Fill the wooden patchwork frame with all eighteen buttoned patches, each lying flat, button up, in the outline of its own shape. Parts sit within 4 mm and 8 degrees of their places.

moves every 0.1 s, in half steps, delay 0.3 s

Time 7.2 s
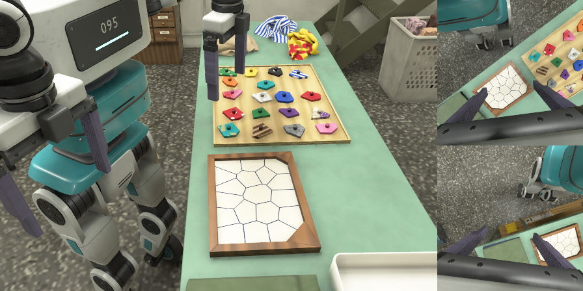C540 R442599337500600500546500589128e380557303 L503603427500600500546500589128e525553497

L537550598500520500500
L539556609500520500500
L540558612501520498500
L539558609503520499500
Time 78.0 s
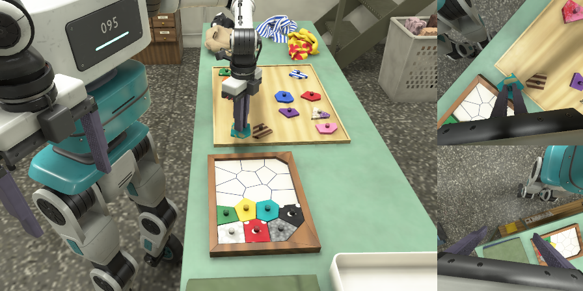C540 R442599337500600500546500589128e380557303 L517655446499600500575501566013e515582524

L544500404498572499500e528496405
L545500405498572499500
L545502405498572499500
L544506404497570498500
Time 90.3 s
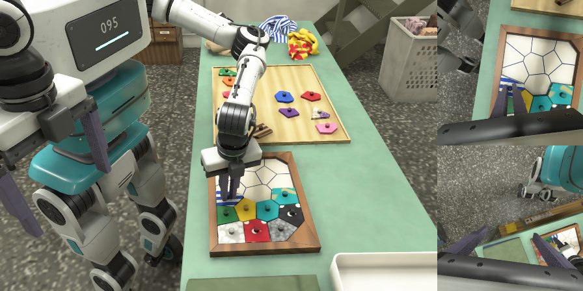C540 R442599337500600500546500589128e380557303 L503666397496599513595500531013e519593462

hold
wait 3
L503474507
L508450520500504500510
L524454550498508499500
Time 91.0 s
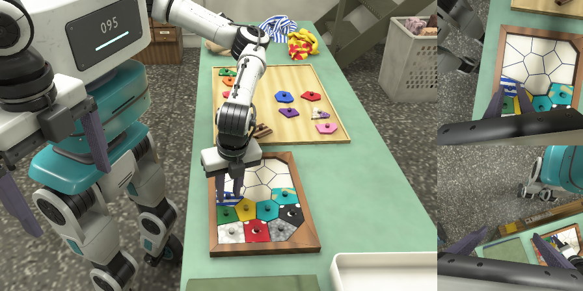C540 R442599337500600500546500589128e380557303 L503666397496599513595500531032e519593462

L537470581497512501500e527476584
L543486597497514501500
L545496598497516501500
L545500598500516500500
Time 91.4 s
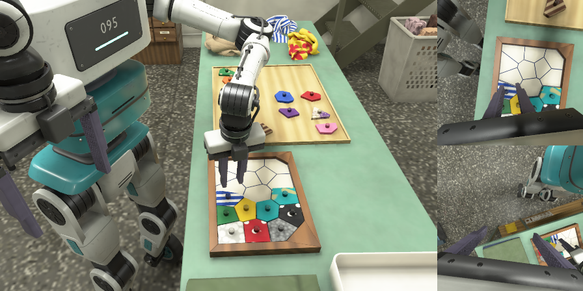C540 R442599337500600500546500589128e380557303 L507658407497599512597500526042e523589473

L545500598500516500500
L545502598498516499500
L545502598497514501500
L543500600497514501500
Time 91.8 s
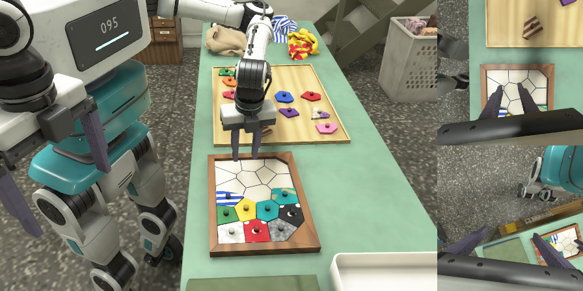C540 R442599337500600500546500589128e380557303 L517657429499599510599500514042e524586497

L545500598498514499500e467472594
L545500598498516499500
L543500597497516501500
L542500599499514502500
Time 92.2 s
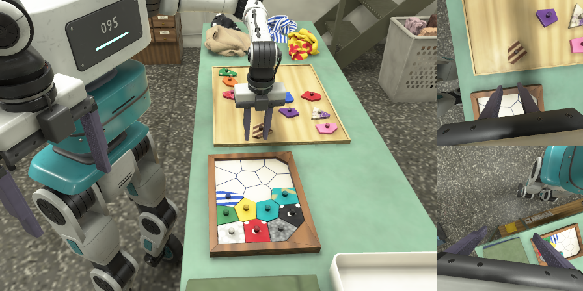C540 R442599337500600500546500589128e380557303 L528657453500600507600500501042e518581520

L545500598500514500500
L545500598498516499500
L545500598497516501500
L545500598497516501500
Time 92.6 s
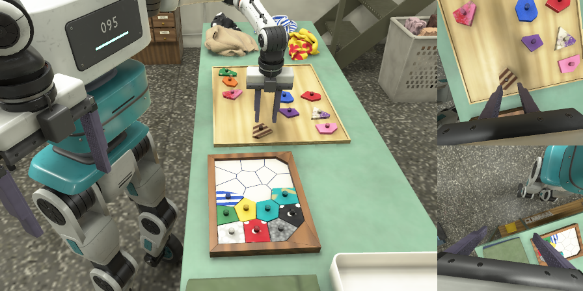C540 R442599337500600500546500589128e380557303 L536657472500600506600500491042e507576537

L543500597497516501500
L543500597497514501500
L545500598497514501500
L545502598498516499500
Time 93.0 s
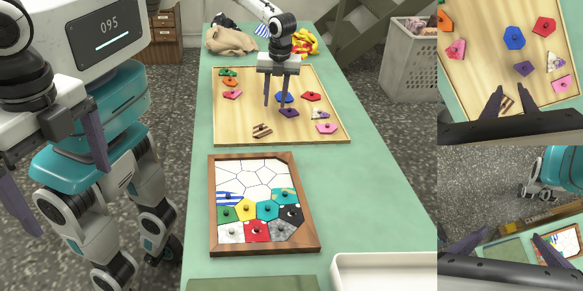C540 R442599337500600500546500589128e380557303 L545657494500600503598500479042e497572547

L542508594498516499500
L534518574498512499500
L522526553500508500500
L511520527
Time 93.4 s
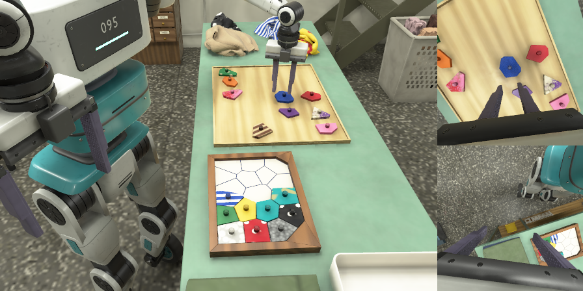C540 R442599337500600500546500589128e380557303 L556658517500600500595500467042e492570551

hold
hold
hold
L500514500
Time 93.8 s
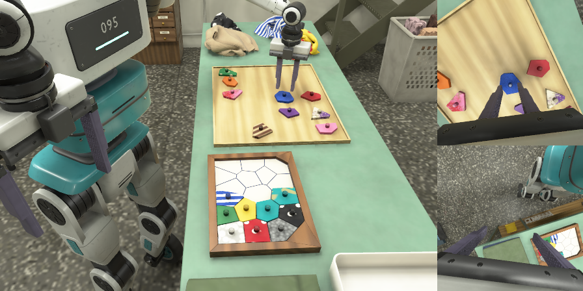C540 R442599337500600500546500589128e380557303 L558662522500600500594500465042e492571550

L503530499500500500488
L501532498
L501526498
L499514502
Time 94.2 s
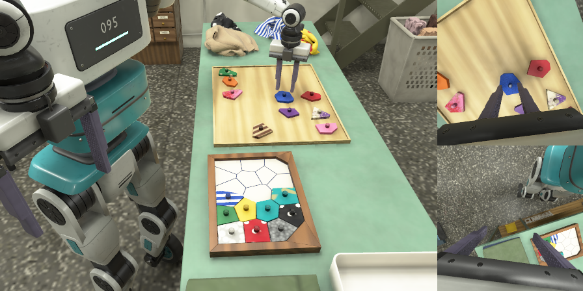C540 R442599337500600500546500589128e380557303 L558666522500600500594500465042e493571550

hold
L500500500
L500500500500500500470
hold
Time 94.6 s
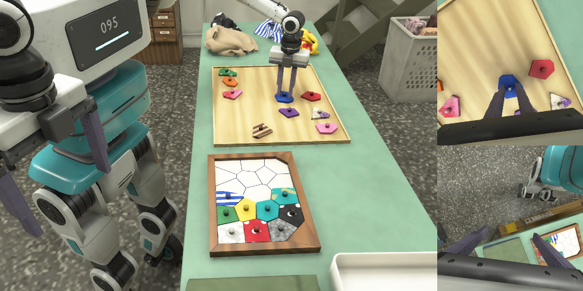C540 R442599337500600500546500589128e380557303 L558668522500600500594500465030e494572549

hold
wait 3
L499472497
L496444488500496500500
L485436454500482500500
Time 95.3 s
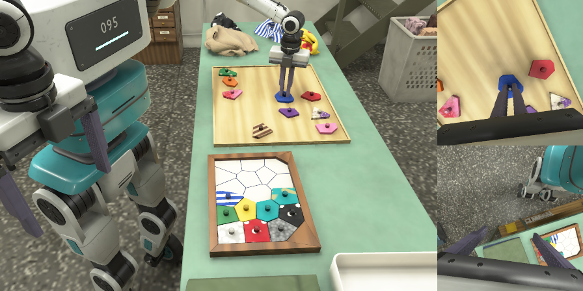C540 R442599337500600500546500589128e380557303 L558668522500600500594500465013e494572549

L474446414500466500500
L468466391500456500500
L465488382499452502500
L464500379499452502500e544512467
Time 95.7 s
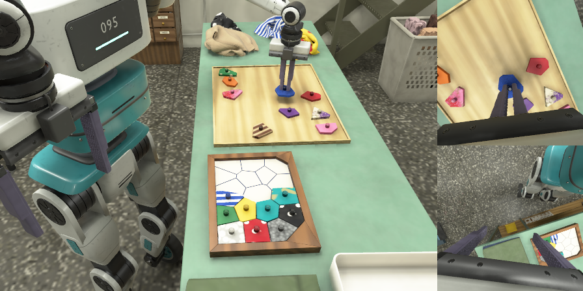C540 R442599337500600500546500589128e380557303 L555656512501600500598499478013e492570550

L464500379499450502500
L464498379499450502500
L460502378499450502500
L462502378498450499500
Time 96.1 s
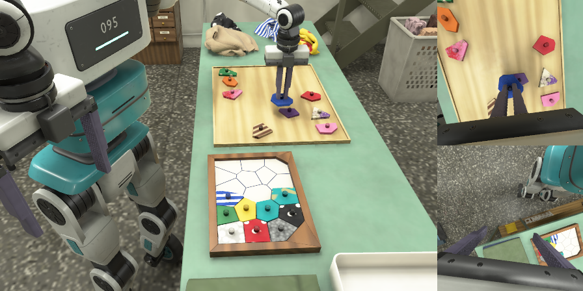C540 R442599337500600500546500589128e380557303 L548654486501600501599499514013e501573543

L462500378498450499500e553520425
L463500380499450502500e552516417
L463500380499450502500
L462500378500450500500
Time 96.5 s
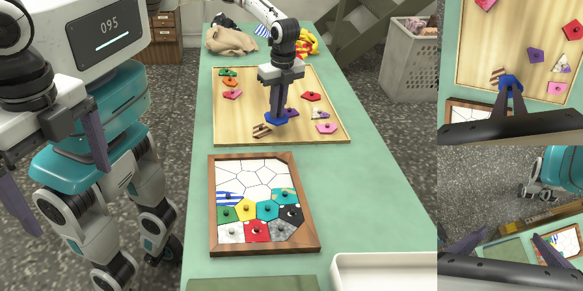C540 R442599337500600500546500589128e380557303 L540655462501600500589499545013e513578529

L462500378500450500500
L464500379498450499500
L463504380498450499500e517514390
L465514384498452499500
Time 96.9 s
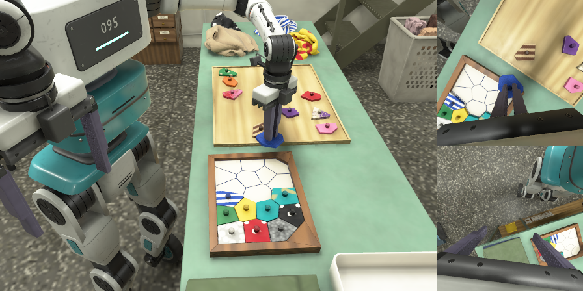C540 R442599337500600500546500589128e380557303 L531655432500600501563499578013e523583506

L468524394497458501500
L478536429497472501500
L489542466498486499500
L500530490498494499500
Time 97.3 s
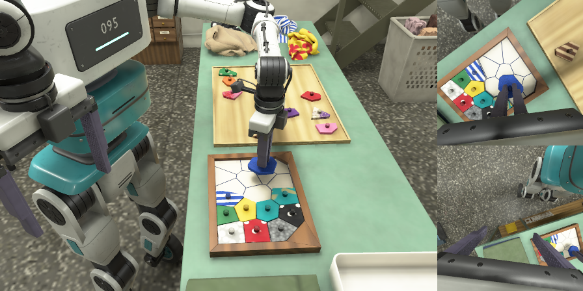C540 R442599337500600500546500589128e380557303 L525657410500600501535499594013e525587482

hold
hold
hold
hold
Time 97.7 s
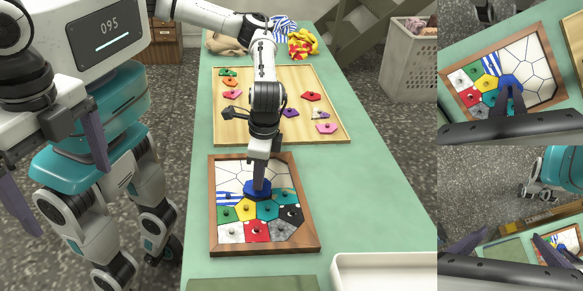C540 R442599337500600500546500589128e380557303 L523664403500600500525500597013e523591477

L500506500
L500514500
L501518496
L500514493
L501508496
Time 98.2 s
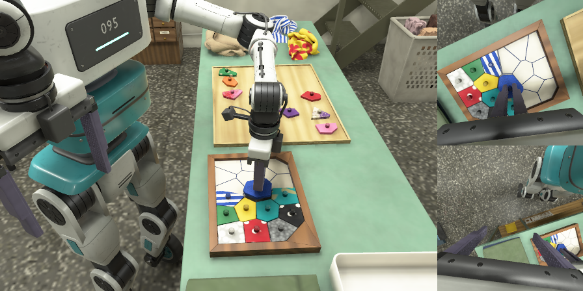C540 R442599337500600500546500589128e380557303 L523664403500600500525500597013e523591477

hold
hold
L500500500500500500519
hold
